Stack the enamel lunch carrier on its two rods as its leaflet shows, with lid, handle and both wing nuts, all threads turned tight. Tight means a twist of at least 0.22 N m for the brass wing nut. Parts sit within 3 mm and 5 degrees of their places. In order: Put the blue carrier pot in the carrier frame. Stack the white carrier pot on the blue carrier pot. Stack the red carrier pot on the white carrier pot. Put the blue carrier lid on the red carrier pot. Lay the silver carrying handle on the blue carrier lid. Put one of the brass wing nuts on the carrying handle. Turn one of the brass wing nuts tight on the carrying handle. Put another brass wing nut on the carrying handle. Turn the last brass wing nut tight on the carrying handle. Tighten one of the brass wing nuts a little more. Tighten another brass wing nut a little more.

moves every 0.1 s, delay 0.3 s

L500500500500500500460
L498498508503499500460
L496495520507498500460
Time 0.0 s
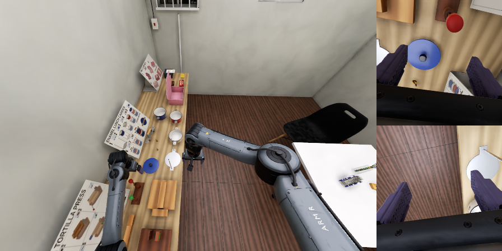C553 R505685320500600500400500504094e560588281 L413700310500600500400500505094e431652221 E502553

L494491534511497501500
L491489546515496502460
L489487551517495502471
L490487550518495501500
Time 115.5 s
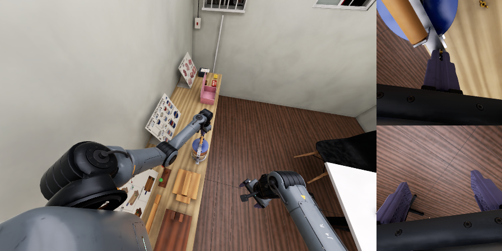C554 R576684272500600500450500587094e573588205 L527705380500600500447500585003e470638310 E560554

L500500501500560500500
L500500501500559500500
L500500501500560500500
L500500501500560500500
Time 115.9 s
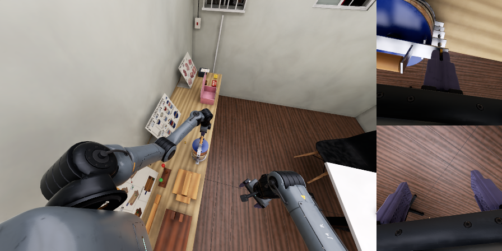C554 R576684272500600500450500587094e573588205 L527705380500600500534500594003e469635315 E560554

L500500501500559500500
L499500501500559500500
L499500501500560500500
L499500501500560500536
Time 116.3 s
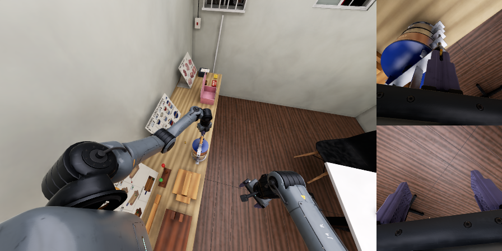C554 R576685272500600500450500587094e573588205 L527705380500600499595500532003e468628324 E560554

L499500501500560500500
L499500501500556500500
L499500501500534500500
L499500501500512500500
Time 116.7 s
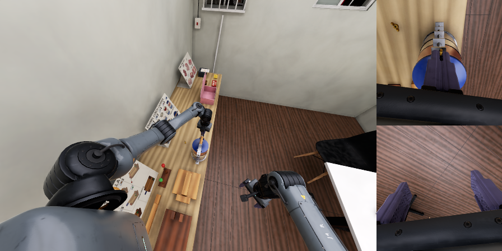C554 R577685272500600500450500587094e573588205 L527705380500600500584500447003e469621331 E560554

hold
hold
hold
hold
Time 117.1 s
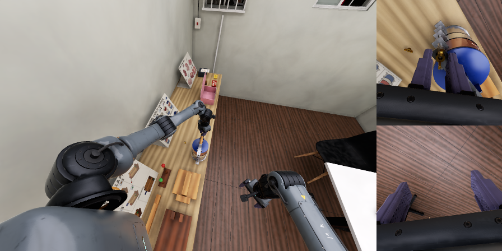C554 R576684272500600500450500587094e573588205 L527706380500600500545500411038e470618333 E560554

L500500500500475500500e498508495
L500500500500450500500
L500501499500442500500
L501500500500442500500
L500501500500442500500e498516486
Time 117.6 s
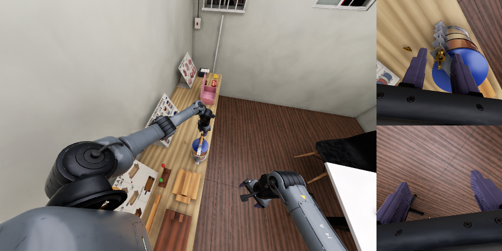C554 R577684272500600500450500587094e573588205 L527705380500600500558500419039e469619332 E560554

L500501499500442500500
L499501498500442501500
L500500500501441501500
L501500500501441500500
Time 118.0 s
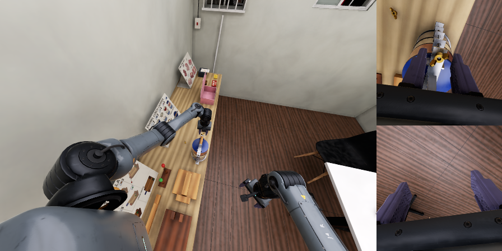C554 R577684272500600500450500587094e573588205 L527705380500600499600499494039e468625328 E560554

L500500500500442500500
L500500500500442500500
L501500500501442500500
L500501499500442501500
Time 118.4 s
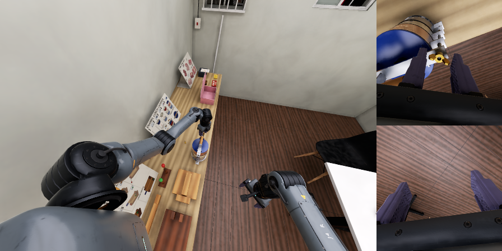C554 R577684272500600500450500587094e573588205 L527705380500600500566500575039e468632320 E560554

L500500500500442500500
L500500501501442500500
L500500500501442501500
L501500500500442500500
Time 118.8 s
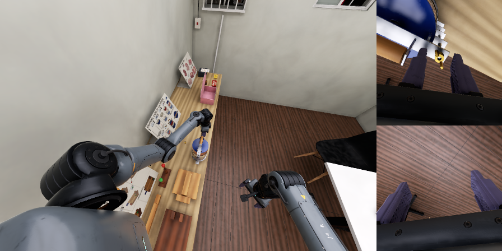C554 R576684272500600500450500587094e573588205 L527706380500600499483501598039e469636313 E560554

L501499501500442500500
L500500500500442501500
L500500500501442501500
L499500500501442500500
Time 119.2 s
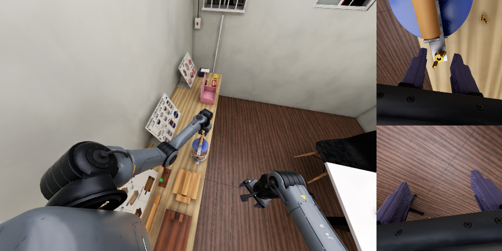C554 R577684272500600500450500587094e573588205 L527706380501600500412501548039e471638309 E560554

L500500500500442500500
L500500500500442500500
L500499500500442501500e521485503
L500500500500442501500
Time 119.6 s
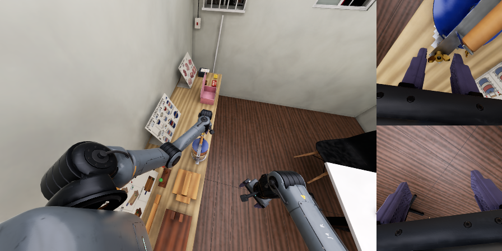C554 R576684272500600500450500587094e573588205 L527705380501600500413501451039e478635308 E560554

L501500500500442501461
L500500500500442501500
L500499499500446500500
L500499499500467500500
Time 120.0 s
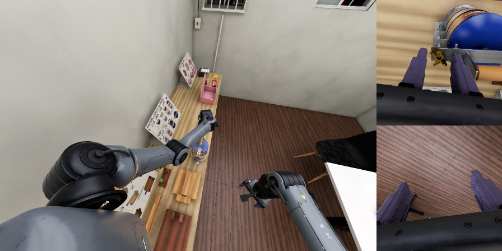C554 R576684272500600500450500587094e573588205 L527706380500600500473500404039e485630309 E560554

L500500500500494501500
L500500501500524501500
L500500501500548500500e485516495
L500500501500557500500
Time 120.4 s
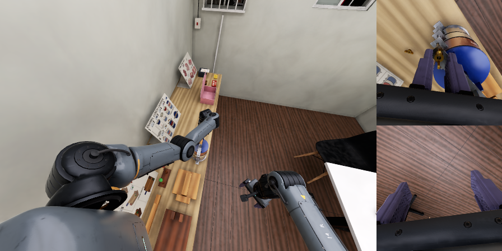C554 R577684272500600500450500587094e573588205 L527706380500600500545500411008e491624311 E560554

L500500500500559500500
L500500500500560500500
L500500500500560500500
L500500500500559500500
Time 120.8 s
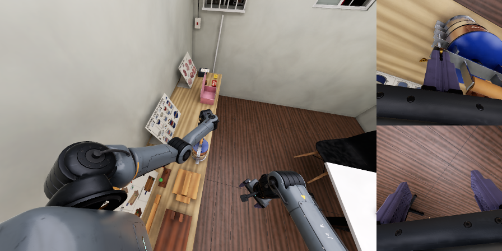C554 R576684272500600500450500587094e573588205 L527705380500600500489500401003e486629310 E560554

L499500499500559500500
L499500499500559500500
L499500499500559500500
L499500499500560500500
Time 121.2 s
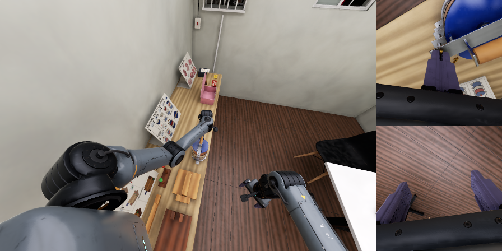C554 R576684272500600500450500587094e573588205 L527706380500600501415500447003e478635308 E560554

L499500499500560501500
L499500499500560501500
L499500499499560500500
L499500499499559500500
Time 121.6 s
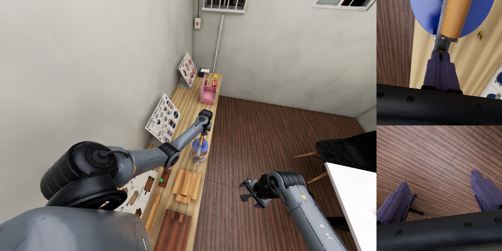C554 R577684272500600500450500587094e573588205 L527706380501600501406500533003e473638308 E560554

L499500499500559500500
L499500500500559501500
L499500500500559501500
L499500500500559501500
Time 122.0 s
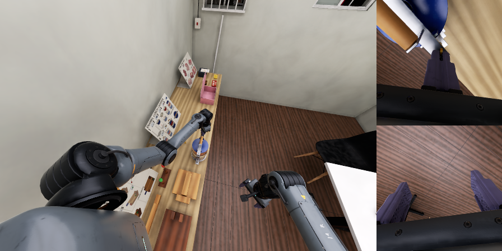C554 R577684272500600500450500587094e573588205 L527706380501600500468500595003e470637311 E560554

L499500501500560501500
L499500501500560500500
L499500501500559500500
L499500501500559500500
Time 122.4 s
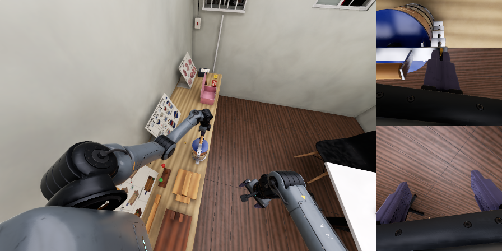C554 R577684272500600500450500587094e573588205 L527706380501600500553500585003e468634318 E560554

L499500501500559500500
L500500502500559500500
L500500502500559500536
L500500501500559500500
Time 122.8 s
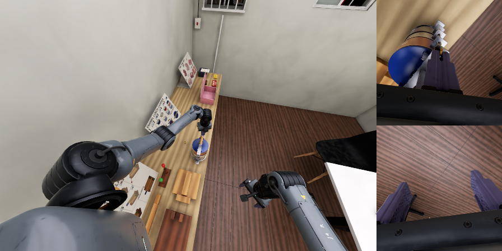C554 R576684272500600500450500587094e573588205 L527706379500600499599500510003e468626326 E560554

L500500501500555500500
L500500501500534500500
L500500501500512500500
hold
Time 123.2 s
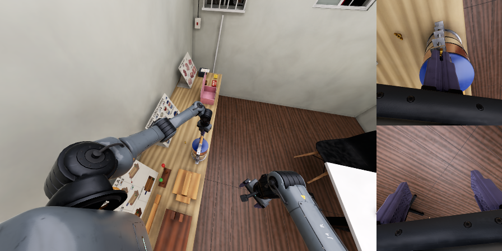C554 R576684272500600500450500587094e573588205 L527706380500600500570500429003e470619332 E560554

hold
hold
hold
L500500499500475500500e496509494
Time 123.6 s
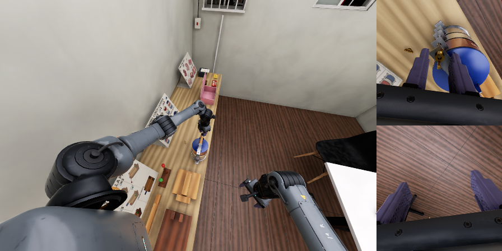C554 R576684272500600500450500587094e573588205 L527706380500600500545500411039e470617333 E560554

L500500499500450500500
L500501499500443500500
L501500501501442500500
L500500500501441500500
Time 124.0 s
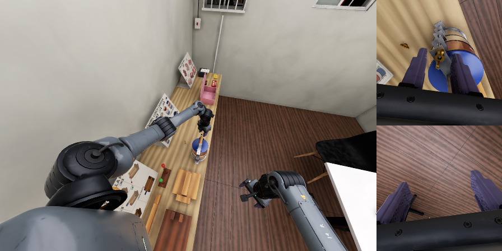C554 R577684272500600500451500587094e573588205 L527706380500600500567500426039e470619332 E560554

L500501499500441500500e498518484
L500501500500442500500
L500500499500442500500
L500500500501442500500
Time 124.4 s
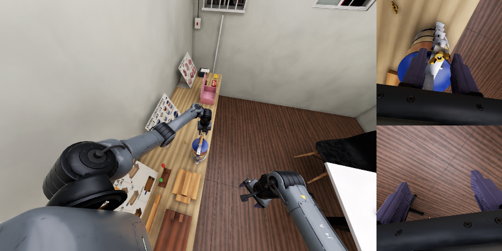C554 R576684272500600500450500587094e573588205 L527706380500600500600500506039e468624328 E560554

L500501500500442501500
L500500500500442500500
L501499500501442500500
L500501499500442501500
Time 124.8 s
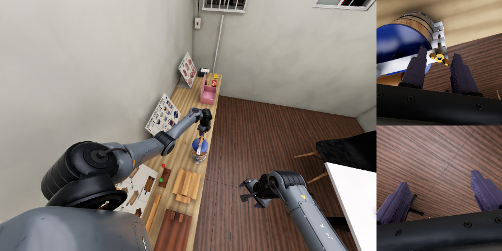C554 R576684272500600500450500587094e573588205 L527706380500600499548501588039e468633319 E560554

L500500500500442500500
L500500501501442500500
L500501500501442501500
L501500500500442500500
